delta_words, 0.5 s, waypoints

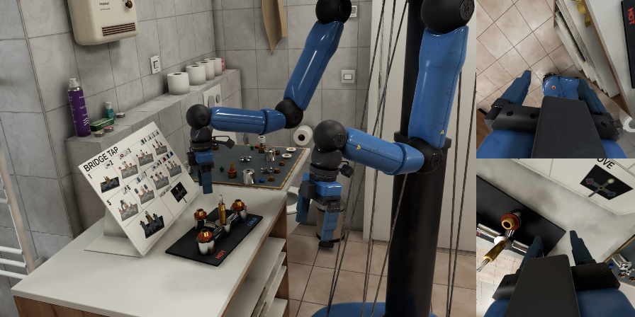R -140 558 1247, -1 100 0, -28 0 96, 56. L 147 537 924, -18 98 -9, -44 0 90, 94. Base. Camera 1564, -2 36 93, 100 7 0

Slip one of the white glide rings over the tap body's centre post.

R right 28 down 3 away 193 cw 16 L right 0 B500500500
